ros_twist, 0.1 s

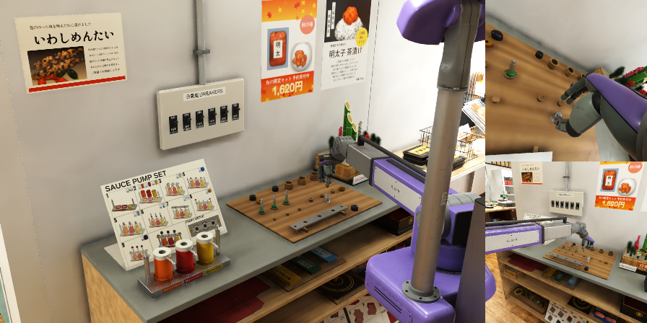R 806 -82 112, 0 1 -100, 100 -10 0, 35, tips 15 22 122, 24 72 123, 6 73 123, -9 32 78, -18 32 70. Base. Camera -790 948 925, 86 -35 -36, -38 -92 0

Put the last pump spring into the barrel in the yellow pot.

twist: {linear: {x: 0.026, y: -0.064, z: -0.060}, angular: {x: 0.00, y: 0.00, z: 0.00}}
gripper: {position: 0.035}
thumb: {thumb_x: 0.000, thumb_y: 0.000, thumb_z: 0.000}
index: {index_x: 0.000, index_y: 0.000, index_z: 0.000}
middle: {middle_x: 0.000, middle_y: 0.000, middle_z: 0.000}
ring: {ring_x: 0.000, ring_y: 0.000, ring_z: 0.000}
little: {little_x: 0.000, little_y: 0.000, little_z: 0.000}
cmd_vel: {linear: {x: 0.000, y: 0.000}, angular: {z: 0.00}}
